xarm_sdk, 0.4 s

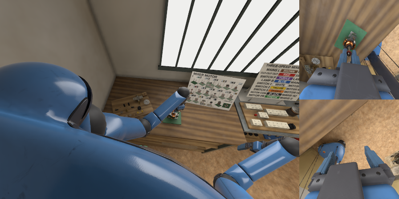R 452 -441 202, 0 0 -100, 0 -100 0, 94. L 524 51 159, 0 1 -100, -73 -68 -1, 17. Base. Head 30 58. Camera 90 34 922, 46 27 -85, 50 -87 0
right.set_servo_cartesian([451.7, -440.8, 201.6, -180.0, 0.0, 0.0])
right.set_gripper_position(850)
left.set_servo_cartesian([524.4, 51.4, 158.7, -179.7, 0.2, -46.9])
left.set_gripper_position(150)
base.move(0.0, 0.0, 0.0)
head.move(30.0, 58.0)

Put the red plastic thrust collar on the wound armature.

left.set_servo_cartesian([524.2, 51.7, 128.4, -179.7, 0.3, -46.9])
left.set_gripper_position(0)
base.move(0.1, 0.0, 0.0)
